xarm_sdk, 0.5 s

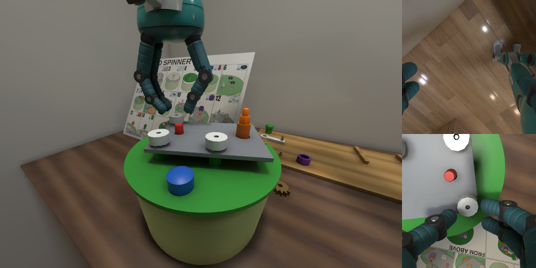R 421 -59 170, -1 1 -100, 50 86 1, 26, tips 0 -22 146, 12 21 146, -12 21 147. L 233 419 302, 1 0 -100, -1 -100 0, 112, tips 0 65 146, 12 -64 147, -12 -64 147. Base. Head -18 24. Camera 196 -29 215, 87 -28 -41, -31 -95 0
right.set_servo_cartesian([421.4, -59.0, 170.5, 179.6, -0.7, 149.9])
right.set_gripper_position(175)
right.move_thumb(0.0, -22.0, 145.8)
right.move_index(11.5, 20.6, 146.3)
right.move_middle(-11.5, 21.5, 146.6)
left.set_servo_cartesian([233.1, 419.3, 302.1, -179.8, -0.8, -0.5])
left.set_gripper_position(758)
left.move_thumb(0.0, 65.5, 145.8)
left.move_index(11.5, -63.9, 146.9)
left.move_middle(-11.5, -64.1, 146.8)
base.move(0.0, 0.0, 0.0)
head.move(-18.1, 24.1)

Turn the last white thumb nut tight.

right.set_servo_cartesian([423.0, -59.1, 169.7, 179.4, 0.0, 217.6])
right.set_gripper_position(173)
right.move_thumb(0.0, -22.1, 145.7)
right.move_index(11.5, 20.5, 146.3)
right.move_middle(-11.5, 21.5, 146.5)
left.set_servo_cartesian([233.2, 419.2, 301.9, -179.8, -0.8, -0.5])
left.move_thumb(0.0, 66.4, 146.0)
left.move_index(11.5, -64.3, 147.1)
left.move_middle(-11.5, -64.5, 146.9)
base.move(-0.1, 0.0, 0.0)
